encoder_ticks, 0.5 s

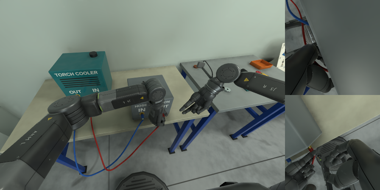R joints 81 77 -84 113 -70 76 -81, 349 -248 143, -30 84 -46, 28 -39 -88, 24, tips 15 27 124, 24 66 126, 6 66 125, -10 40 66, -21 39 60. L joints 72 -1 -83 86 -101 85 15, 372 -173 57, 12 -70 -70, 35 -63 69, 19, tips 15 -30 124, 24 -64 125, 6 -64 125, -10 -40 63, -22 -39 58. Torso joints 330. Base. Head -9 46. Camera 80 -16 562, 68 -10 -73, -15 -99 0
2975,2921,1093,3338,1254,2917,1125,24,15,27,124,24,66,126,6,66,125,-10,40,66,-21,39,60,2872,2032,1099,3022,894,3017,2221,19,15,-30,124,24,-64,125,6,-64,125,-10,-40,63,-22,-39,58,330,0,0,2048,1949,2568

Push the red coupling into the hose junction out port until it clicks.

3036,2804,1128,3255,1140,2997,1013,23,15,28,124,24,66,126,6,65,125,-10,40,65,-21,39,60,2889,2034,1070,3054,851,3008,2175,19,15,-30,124,24,-64,125,6,-64,125,-11,-40,69,-22,-39,59,330,0,0,2048,1949,2568
